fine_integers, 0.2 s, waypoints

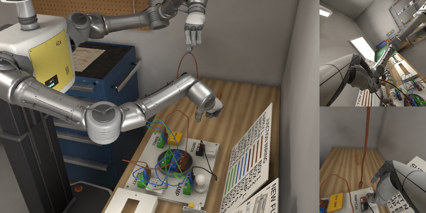R 691 147 204, -32 19 -93, 53 85 -1, 19, tips 15 26 134, 16 76 136, 7 47 80, -11 43 71. L 623 160 473, 8 -33 -94, -20 92 -34, 0, tips 19 -46 124, 19 -58 124, 7 -48 68, -12 -47 60. Base. Camera 912 -895 966, -30 77 -56, 94 35 -3
69065,14662,20416,-7728,-26580,-1286,1932,1452,2595,13412,1642,7567,13552,677,4726,7993,-1101,4324,7103,62306,15967,47289,-3289,30357,-5350,0,1880,-4613,12356,1941,-5804,12450,712,-4817,6793,-1156,-4689,6020,0,0,0

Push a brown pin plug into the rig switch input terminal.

66522,15871,20606,-7729,-26426,-1088,2047,1406,2523,13406,1625,7655,13551,663,4722,8034,-1103,4324,7112,62284,15997,47302,-3288,30353,-5352,0,2080,-6309,11450,2251,-4247,11518,709,-4771,6838,-1109,-4625,6044,1,-3,0
